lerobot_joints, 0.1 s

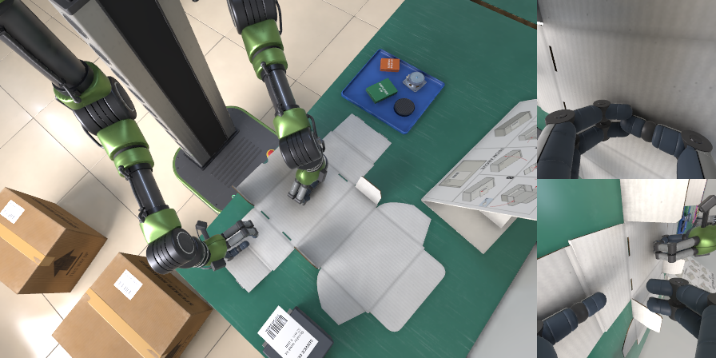R joints 23 -7 90 16 -77 -100, 452 -222 42, 33 76 -56, 5 58 81, 43, tips 0 -31 130, 12 29 131, -12 29 131. L joints -32 10 71 -17 -82 -55, 485 -46 0, 14 -43 -89, 8 90 -42, 0, tips 0 3 124, 12 -3 125, -12 -2 128. Torso joints 688. Base. Camera 627 -229 846, -29 18 -94, 76 64 -11
{"right_j1.pos": 23.1, "right_j2.pos": -6.7, "right_j3.pos": 90.0, "right_j4.pos": 16.4, "right_j5.pos": -76.6, "right_j6.pos": -100.0, "right_grip.pos": 34, "right_thumb_x.pos": 0.0, "right_thumb_y.pos": -30.6, "right_thumb_z.pos": 129.6, "right_index_x.pos": 11.5, "right_index_y.pos": 29.4, "right_index_z.pos": 130.6, "right_middle_x.pos": -11.5, "right_middle_y.pos": 29.4, "right_middle_z.pos": 130.6, "left_j1.pos": -32.4, "left_j2.pos": 10.3, "left_j3.pos": 71.2, "left_j4.pos": -17.3, "left_j5.pos": -82.1, "left_j6.pos": -54.6, "left_grip.pos": 0, "left_thumb_x.pos": 0.0, "left_thumb_y.pos": 2.8, "left_thumb_z.pos": 124.4, "left_index_x.pos": 11.5, "left_index_y.pos": -3.1, "left_index_z.pos": 125.5, "left_middle_x.pos": -11.5, "left_middle_y.pos": -1.7, "left_middle_z.pos": 128.5, "t1.pos": 687.5, "forward.pos": 0.0, "left.pos": 0.0, "turn_left.pos": 0.0}

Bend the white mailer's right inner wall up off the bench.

{"right_j1.pos": 19.3, "right_j2.pos": -8.2, "right_j3.pos": 92.6, "right_j4.pos": 5.8, "right_j5.pos": -74.3, "right_j6.pos": -95.5, "right_grip.pos": 34, "right_thumb_x.pos": 0.0, "right_thumb_y.pos": -30.8, "right_thumb_z.pos": 129.7, "right_index_x.pos": 11.5, "right_index_y.pos": 29.9, "right_index_z.pos": 130.5, "right_middle_x.pos": -11.5, "right_middle_y.pos": 29.9, "right_middle_z.pos": 130.5, "left_j1.pos": -32.5, "left_j2.pos": 10.4, "left_j3.pos": 69.9, "left_j4.pos": -17.3, "left_j5.pos": -80.9, "left_j6.pos": -54.1, "left_grip.pos": 0, "left_thumb_x.pos": 0.0, "left_thumb_y.pos": -6.2, "left_thumb_z.pos": 118.4, "left_index_x.pos": 11.5, "left_index_y.pos": 4.9, "left_index_z.pos": 124.5, "left_middle_x.pos": -11.5, "left_middle_y.pos": 5.3, "left_middle_z.pos": 124.5, "t1.pos": 686.9, "forward.pos": 0.0, "left.pos": 0.1, "turn_left.pos": 0.0}
